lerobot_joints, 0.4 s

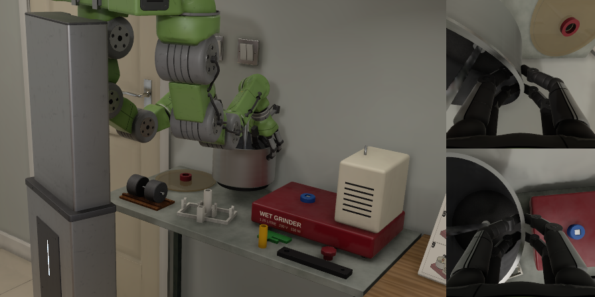R joints -34 23 32 52 141 101 -102, 626 123 187, 41 10 -91, 24 -97 0, 0, tips 18 -6 146, 18 6 146, -18 6 146, -18 -5 147. L joints 15 -10 53 73 144 111 53, 576 326 189, 41 10 -91, -24 97 0, 0, tips 19 5 145, 18 -7 146, -18 -7 145, -18 5 145. Torso joints 755. Base. Camera -639 -1288 784, 58 76 -30, 80 -60 3
{"right_j1.pos": -33.8, "right_j2.pos": 23.2, "right_j3.pos": 32.2, "right_j4.pos": 51.9, "right_j5.pos": 140.6, "right_j6.pos": 100.8, "right_j7.pos": -102.2, "right_grip.pos": 0, "right_thumb_x.pos": 17.9, "right_thumb_y.pos": -5.5, "right_thumb_z.pos": 145.7, "right_index_x.pos": 18.4, "right_index_y.pos": 5.8, "right_index_z.pos": 146.4, "right_middle_x.pos": -18.4, "right_middle_y.pos": 6.0, "right_middle_z.pos": 145.6, "right_ring_x.pos": -18.4, "right_ring_y.pos": -5.5, "right_ring_z.pos": 146.5, "left_j1.pos": 14.6, "left_j2.pos": -10.3, "left_j3.pos": 53.4, "left_j4.pos": 73.2, "left_j5.pos": 144.2, "left_j6.pos": 111.2, "left_j7.pos": 53.4, "left_grip.pos": 0, "left_thumb_x.pos": 18.8, "left_thumb_y.pos": 4.8, "left_thumb_z.pos": 145.3, "left_index_x.pos": 18.4, "left_index_y.pos": -6.7, "left_index_z.pos": 145.9, "left_middle_x.pos": -18.4, "left_middle_y.pos": -7.0, "left_middle_z.pos": 145.2, "left_ring_x.pos": -18.4, "left_ring_y.pos": 4.6, "left_ring_z.pos": 145.3, "t1.pos": 755.2, "forward.pos": 0.0, "left.pos": 0.0, "turn_left.pos": 0.0}

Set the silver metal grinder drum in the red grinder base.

{"right_j1.pos": -32.0, "right_j2.pos": 17.7, "right_j3.pos": 41.7, "right_j4.pos": 56.8, "right_j5.pos": 132.1, "right_j6.pos": 114.0, "right_j7.pos": -105.3, "right_grip.pos": 0, "right_thumb_x.pos": 18.1, "right_thumb_y.pos": 26.2, "right_thumb_z.pos": 122.1, "right_index_x.pos": 18.4, "right_index_y.pos": -39.8, "right_index_z.pos": 107.7, "right_middle_x.pos": -18.4, "right_middle_y.pos": -36.4, "right_middle_z.pos": 109.4, "right_ring_x.pos": -18.4, "right_ring_y.pos": 39.6, "right_ring_z.pos": 107.5, "left_j1.pos": 10.9, "left_j2.pos": -7.2, "left_j3.pos": 58.9, "left_j4.pos": 70.8, "left_j5.pos": 140.4, "left_j6.pos": 120.2, "left_j7.pos": 45.8, "left_grip.pos": 0, "left_thumb_x.pos": 18.4, "left_thumb_y.pos": -27.2, "left_thumb_z.pos": 121.7, "left_index_x.pos": 18.4, "left_index_y.pos": 37.3, "left_index_z.pos": 108.9, "left_middle_x.pos": -18.4, "left_middle_y.pos": 36.0, "left_middle_z.pos": 110.3, "left_ring_x.pos": -18.4, "left_ring_y.pos": -37.4, "left_ring_z.pos": 109.8, "t1.pos": 755.7, "forward.pos": -0.1, "left.pos": 0.0, "turn_left.pos": 0.0}
